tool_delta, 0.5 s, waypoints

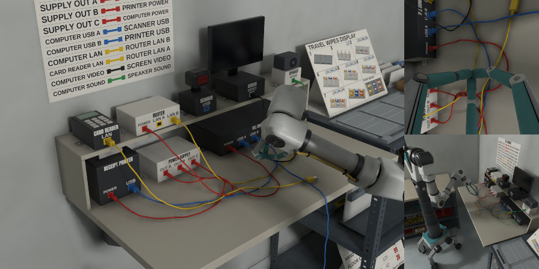R 176 640 1230, -6 77 63, 0 63 -77, 0, tips 0 -6 200, 5 3 201, -5 3 200. Base. Camera 1621, 0 42 91, 100 1 0

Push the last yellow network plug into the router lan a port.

R604520572474538552500t500506498i492496497m508496497 B500500500
